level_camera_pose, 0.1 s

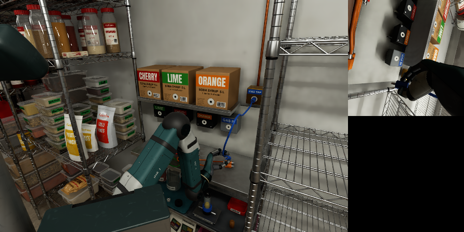R 236 549 792, 97 -2 24, -19 -69 70, 15, tips 15 32 124, 24 62 125, 7 62 125. Base. Camera 1513, -2 37 93, 100 4 0
R559637448597498524481431570015t500500500i500500500m500500500 B500500500

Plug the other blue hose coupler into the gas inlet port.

R558629459594489531472425559001t502521493i498491497m499490495
